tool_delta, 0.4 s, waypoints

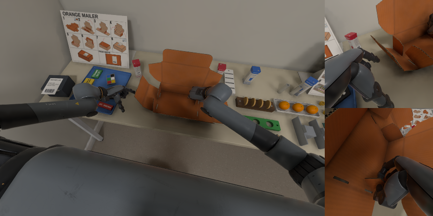R 198 634 426, 31 89 34, -86 12 50, 0, tips 18 37 107, 25 55 107, 6 45 60, -14 42 57. L -184 606 395, 43 90 -12, -35 4 -94, 71, tips 17 13 122, 29 -105 124, 6 -44 75, -13 -40 67. Base. Camera 672, 0 87 50, 100 0 0

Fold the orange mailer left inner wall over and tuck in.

R505499514501502499500t502516493i499489493m500500503r500499501 L558499518514491499500t500501500i500500500m500499500r500500500
